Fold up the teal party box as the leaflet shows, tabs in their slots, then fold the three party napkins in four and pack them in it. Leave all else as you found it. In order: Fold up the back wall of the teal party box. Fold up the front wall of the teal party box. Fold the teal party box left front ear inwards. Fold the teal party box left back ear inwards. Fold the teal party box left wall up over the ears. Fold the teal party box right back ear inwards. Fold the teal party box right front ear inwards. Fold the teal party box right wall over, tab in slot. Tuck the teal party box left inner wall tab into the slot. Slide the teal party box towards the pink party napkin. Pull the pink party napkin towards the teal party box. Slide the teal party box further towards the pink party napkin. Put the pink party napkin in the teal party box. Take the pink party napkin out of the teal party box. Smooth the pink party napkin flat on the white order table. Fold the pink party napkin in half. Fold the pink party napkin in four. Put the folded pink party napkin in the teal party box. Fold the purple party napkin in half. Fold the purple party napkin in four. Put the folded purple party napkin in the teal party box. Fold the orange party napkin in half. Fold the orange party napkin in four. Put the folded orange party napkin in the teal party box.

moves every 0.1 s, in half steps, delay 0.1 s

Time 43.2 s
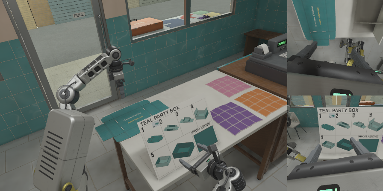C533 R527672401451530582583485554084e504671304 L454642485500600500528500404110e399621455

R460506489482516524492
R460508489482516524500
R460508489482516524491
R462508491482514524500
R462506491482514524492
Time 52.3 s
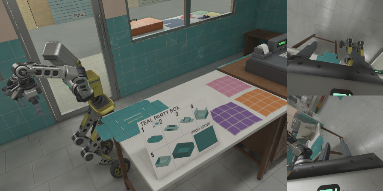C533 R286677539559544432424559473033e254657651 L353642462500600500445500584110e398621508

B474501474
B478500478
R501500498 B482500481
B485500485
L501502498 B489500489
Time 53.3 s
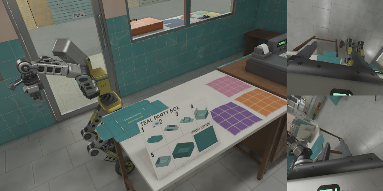C533 R293677555552544427422559481033e270657666 L352642471500600500454500589110e401621512

B500500519
B500500525
R501500498 B500500531
B500500537
L501500498 B499500543
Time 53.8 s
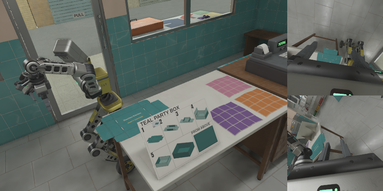C533 R299677547558544432424559474033e265657655 L365642470500600500446500584110e411621515

B499500548
L503500500 B500500553
B501500557
B500500561
B500500566
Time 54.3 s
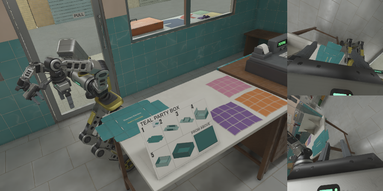C533 R313677533570545444430559459033e259657631 L393642470500600500431500572110e431621524

R503500500 B500500570
B500500573
L502500501 B500500576
B500500579
B500500581
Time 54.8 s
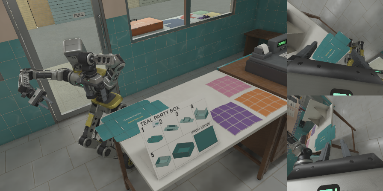C533 R337677519583545466444559442033e258657597 L432642480500600500414500551110e453621543

B500500583
B500500584
B500500585
B500500585
B500500586
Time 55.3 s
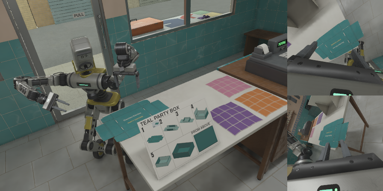C533 R369677511589545493465559427033e269657561 L471642504500600500402500521110e472621571

B500500585
B500500584
B500500582
B500500581
B500500579
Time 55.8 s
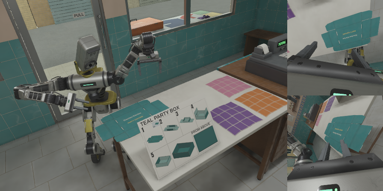C533 R401677514587545522490559420033e291657530 L500642539500600500401500489110e480621602

B500500576
B500500573
B500500569
B500500565
B500500561
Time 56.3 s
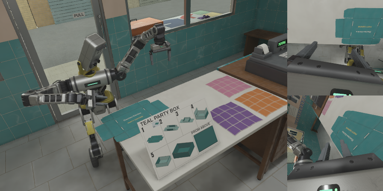C533 R428677524578545545512559420033e316657510 L516642575500600500407500462110e479621630

L500500497 B500500557
B500500553
R498500499 B500500547
B500500542
B500500536
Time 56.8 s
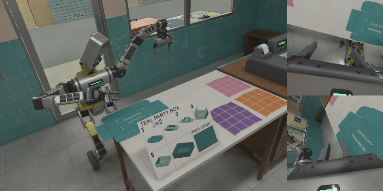C533 R444677536567545559528559424033e337657500 L521642604500600500417500445110e474621649

B500500530
B500500524
B500500519
R498500499 L500500497 B500500513
B500500506
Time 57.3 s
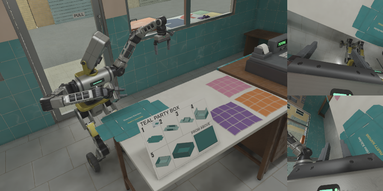C533 R452677543561545566535559427033e347657497 L521642618500600500423500437110e471621657

hold
hold
hold
R496502499502502501500
R471512492512508501500
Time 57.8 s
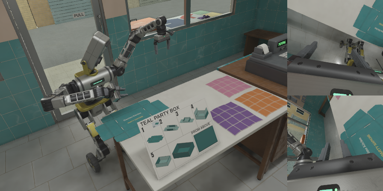C533 R451677543561544566535560428033e347657497 L521642618500600500423500436110e471621657

R442522483522514502500
R430528476526518502500
R429528478528518504500
R430530479528518504500
R432530477528516504500
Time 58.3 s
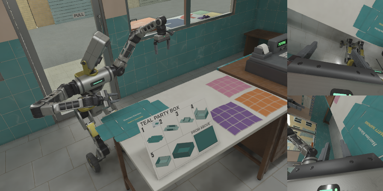C533 R434685538571531564523576439033e323668497 L521642618500600500423500436110e471621658

R432528477528516504500
R429528478526518502500
R429530478526518502500
R430530476526516505500
R433528476526516505500
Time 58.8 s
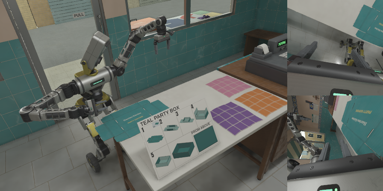C533 R415692532580517557512590457033e299678507 L521642618500600500423500436110e471621658

R430530476526518502500
R430530476526518502500
R434532477526516502500
R459542491523514503500
R483552502518512503500
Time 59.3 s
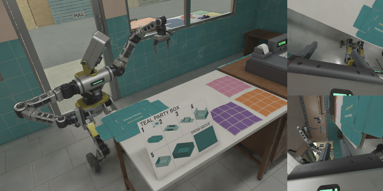C533 R398702527588506547504598479033e283680522 L521642618500600500423500436110e471621658

R497556508515510504500
R497558508516510502500
R497558508516510502500
R497558508516510502500
R497558508516510502500
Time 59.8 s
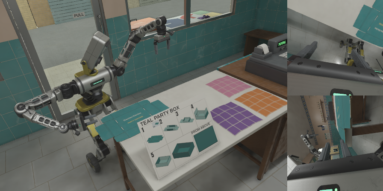C533 R397717529592502538501600494033e284681521 L521642618500600500423500436110e471621658

R495554506513510503500
R496534505
R499512502502502501500
hold
hold
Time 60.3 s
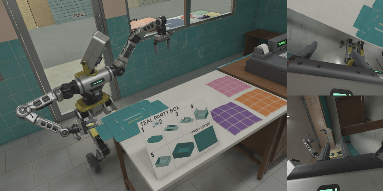C533 R396725529594500534500600500033e286682519 L521642618500600500423500436110e471621658

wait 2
L501502506497502500500
L503504512494502501500
L504506518493504499500e496506522
L504508521490506500500e494508528
L504510524486508499500e496512538
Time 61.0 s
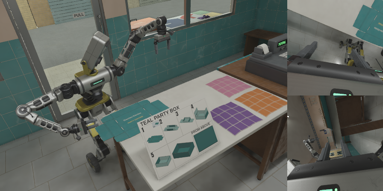C533 R396725529594501534500600500033e286682519 L521643621500600496421498438110e470622662

L508516526483508499500e496518545
L506520528480510500500e498524549
L505524526477514500500e498530552
L503528522476516499500e498536554
L502532517474518498500e500544556
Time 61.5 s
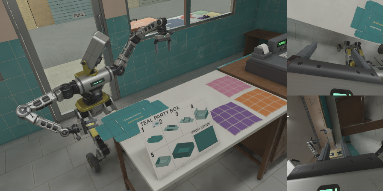C533 R396725530594501534500600500033e286682519 L523648628499597478416487448110e469629676

L501536508471522498500e503550555
L500538500467524497500e505556552
L496540489465526496500e509564547
L491540475465530493500e512570540
L488538460463534492500e517572531
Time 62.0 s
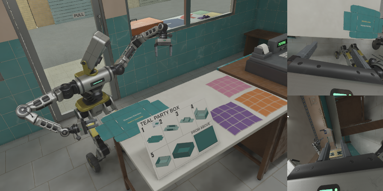C533 R396725530594501534500600500033e286682519 L522658628494587451406478474110e471646689

L480536444462536493500e524576521
L474538429462540493500
L466546413462544493500
L458554397464544497500e547586478
L453558388470542502500e559586460
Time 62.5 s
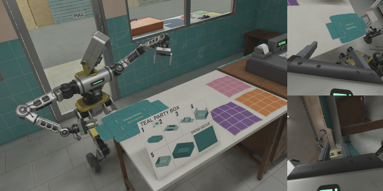C533 R396725530594501534500600500033e286682519 L515670609475565429403482517110e481667690

L451560386481540505500
L448558387489538504500e560560425
Re502498497 L448554391495536504500e552544416
Re501502498 L445546394500534500500e547526410
L444536399506532495500e543512402
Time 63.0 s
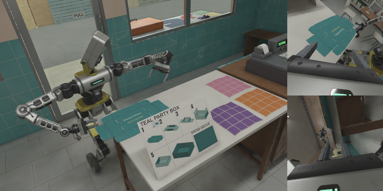C533 R396725530594501534500600500033e287682518 L501685579447554435417483553110e496682669

L442530405510530490500e535498403
L442526412511528483500e527480407
Re500500500 L443522420512526479500e518468411
L447518431513524477500e509464416
L451516442512522474500e503458424
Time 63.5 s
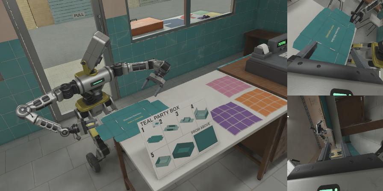C533 R396725529594501534500600500033e286682519 L485692555440568457433487573110e502677643

L458514450512518471500e497452432
L465512457512516471500e492450435
L471510465512514471500e488454443
L479508471511512473500e485454451
L486506479508510476500e485458461
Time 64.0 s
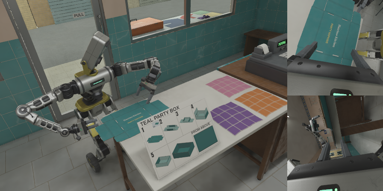C533 R396724529594500534500600500033e286682519 L475696543455586475443494582110e500664626

L491504483506508479500e485464471
L495502486505506481500e487472477
L497502490504504485500e489476481
L498500493503502490500
hold
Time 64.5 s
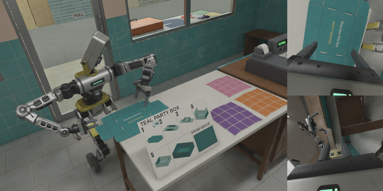C533 R396724529594501534500600500033e286682519 L473697539469593482448499585110e496657619

hold
L500504500500500500473
L491524495
L485544491500500500460
L481554488500500500472
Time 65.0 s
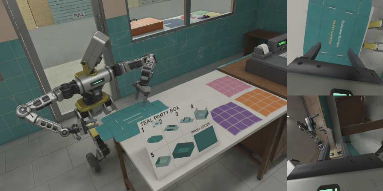C533 R396725530594501534500600500033e286682519 L472700538471594482448500585069e497658618

L480556487500500500466
L479556488e500514487
L480556490500500500472
L481554488
L483552489
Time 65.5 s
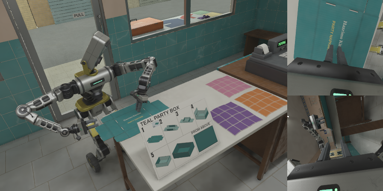C533 R396725530594501534500600500033e286682519 L466715535471594482448500585000e497664615

L488536493
L495518496
L500510500
L502510501
L502510501
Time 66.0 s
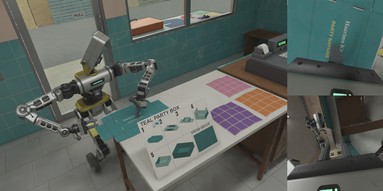C533 R396725529594501534500600500033e286682519 L464722533471594482448500585000e497666613

L500512500
hold
hold
R514498505501500498495
R527496511
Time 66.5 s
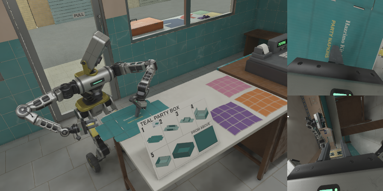C533 R397724530594500534500600500031e287682518 L464723533471594482448500585000e497667614

R531496512
R530496510502500501495
R524498508
R516500505499500502495
R513500503
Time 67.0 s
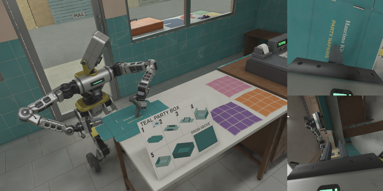C533 R404724533594500534500600500018e292685513 L464723533471594482448500585000e497667614

R513498503
R509500502
hold
hold
R500500500500500500495
hold
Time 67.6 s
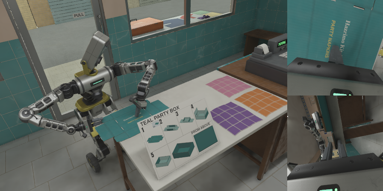C533 R406723533594500534500600500018e293685512 L464723533471594482448500585000e497667614

R500500500500500500496
R500500500500500500496
R501502498500500500497
R501502498
R501500498500500500497
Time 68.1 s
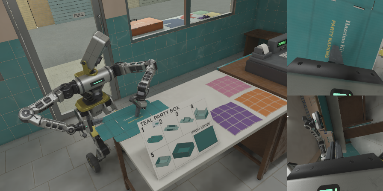C533 R406724533594500534500600499005e293685512 L464723533471594482448500585000e497667614

hold
hold
hold
R501496498514500508500
R501490498526500515505
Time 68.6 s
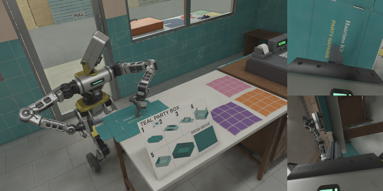C533 R406723533594502534497600503002e292685513 L464723533471594482448500585000e497667614

R501490498529500518500
R501490498531500516500
R502490497532500517500
R502488497531500519500
R504488495531500519500
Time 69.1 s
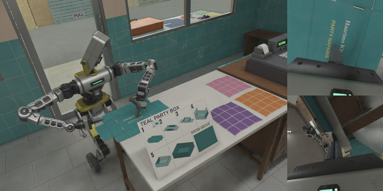C533 R406720533593508536481594529002e291683514 L464723533471594482448500585000e497667614

R504490495534502518500
R504490495534502518500
R505492494533502520500
R505492494531500519500
R505492494531502519500
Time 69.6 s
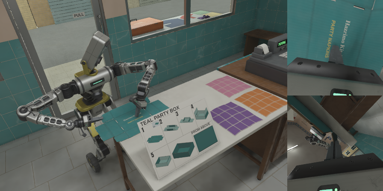C533 R407718532591513538466578553003e290682514 L464723533471594482448500585000e497667614

R506492492533502520500
R506494492531502519500
R504496495520502510500
R502500497509502505500
R501502498503500502500
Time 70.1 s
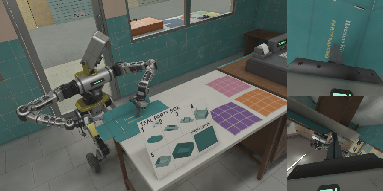C533 R407716530590516541459561567002e291681514 L464723534471594482448500585000e497667614

hold
hold
R504498495514500508500
R506496492526500515500
R507496491531500519500
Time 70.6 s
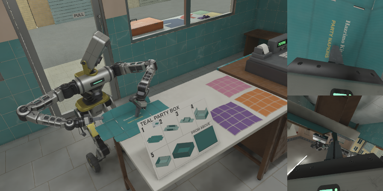C533 R408716530589517542455553572002e292681513 L464723534471594482448500585000e497667614

R507496491533500520500
R507498491533502520500
R507498491531502519500
R507500491531500519500e515490487 Le500504500
R507500491531500519500e517490485
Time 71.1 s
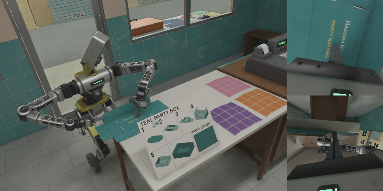C533 R409714527586519547449523583002e295680510 L464723534471594482448500585000e497667614

R507502491533500520500e515492487
R507502491533500520500e516494489
R507504491531500519500e517494488
R507504491530500520500e519492489
R507504491531500522500e520492487
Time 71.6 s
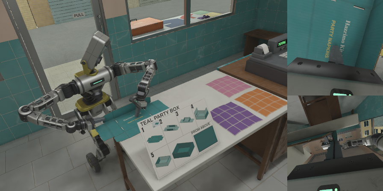C533 R411714525583519553448490585002e299678507 L464723534471594482448500585000e497666613

R507506491531500522500e520492487
R507506491530500520500
R506508492530500520500
R506508492530500520500e516504489
R505508494528500519500
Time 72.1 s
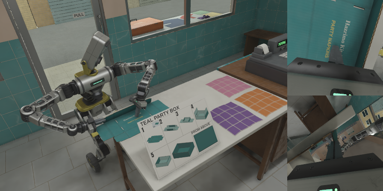C533 R412715522579518558452459578002e304677504 L464723534471594482448500585000e497667614

R504508495519500512500
R501506498508500506500
hold
hold
R498502506488500493512
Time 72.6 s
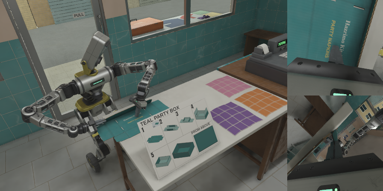C533 R413715521579517559455450574002e305677503 L464723534471594482448500585000e497667614

R495500509475500486523
R494498511471500482500
R495496506471500482510
R495498506471500482500
R495498509469500481511
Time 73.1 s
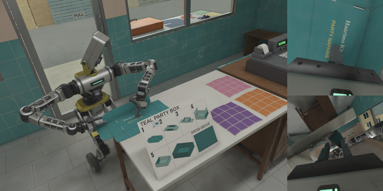C533 R411715524581520555449478583036e300678506 L464723534471594482448500585000e497667614

R495498509470500480500
R497500508473500482500
R498502503485500491500
hold
hold
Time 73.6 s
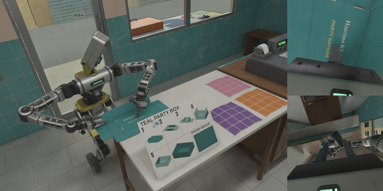C533 R410715526584520551448500585047e297679508 L464723534471594482448500585000e497667614

R500500500500500500500
hold
R499500502494500498495
R498502503482500494500
R497500508475502490495
R495500509472502491500
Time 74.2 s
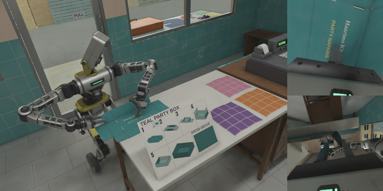C533 R410714527585522548449512585037e295680510 L464723534471594482448500585000e497667614

R494502508470502490495
R495500506470502490500
R497500508472500491495
R497500508472500491500
R496500505479500491495
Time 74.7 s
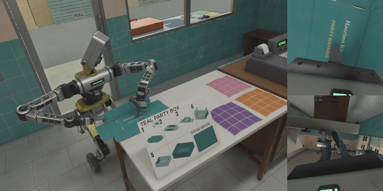C533 R408714529588527540452539578027e291680513 L464723534471594482448500585000e497667614

R499500502491502495500
R500500500498500499495
R500502500
R501502498500500500495
hold
